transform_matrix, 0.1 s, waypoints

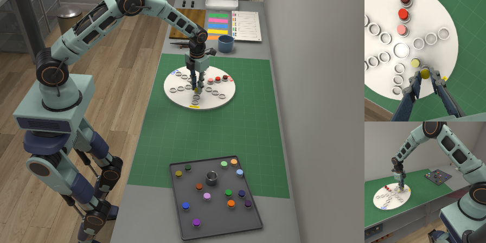R 528 304 893, 3 4 -100, 76 -65 0, 24. Base. Camera 585 -940 1867, -7 72 -69, 99 10 0
matrix: 0.648 0.761 0.031 0.528 0.760 -0.648 0.042 0.304 0.052 -0.004 -0.999 0.893; gripper: 0.024
base: 0.000 0.000 0.000

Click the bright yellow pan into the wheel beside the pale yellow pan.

matrix: 0.648 0.761 0.031 0.527 0.760 -0.649 0.042 0.302 0.052 -0.004 -0.999 0.874; gripper: 0.015
base: 0.000 0.001 0.000
